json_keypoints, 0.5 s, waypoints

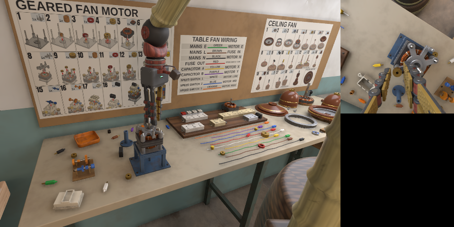R 434 418 173, 0 0 -100, -84 54 0, 27. Camera -174 368 459, 91 -1 -41, 1 -100 4
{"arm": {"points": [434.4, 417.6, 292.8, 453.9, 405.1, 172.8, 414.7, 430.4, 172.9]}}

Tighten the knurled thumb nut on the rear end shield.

{"arm": {"points": [435.5, 418.3, 298.1, 456.9, 422.7, 178.0, 413.4, 413.2, 178.2]}}
